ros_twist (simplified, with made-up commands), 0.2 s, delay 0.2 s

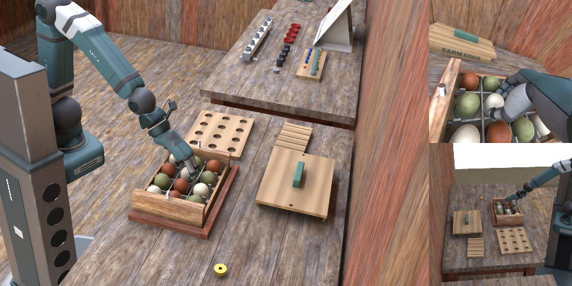R 145 -447 55, 25 -9 -96, -20 -98 4, 34, tips 15 21 124, 21 70 126, 4 70 125. Base. Camera -700 -1158 858, 68 50 -54, 62 -78 6

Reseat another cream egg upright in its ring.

twist: {linear: {x: 0.000, y: 0.000, z: 0.000}, angular: {x: 0.00, y: 0.00, z: 0.00}}
gripper: {position: 0.040}
thumb: {thumb_x: 0.000, thumb_y: -0.006, thumb_z: 0.000}
index: {index_x: 0.000, index_y: 0.006, index_z: 0.001}
middle: {middle_x: 0.000, middle_y: 0.006, middle_z: 0.001}
cmd_vel: {linear: {x: 0.000, y: 0.000}, angular: {z: 0.00}}
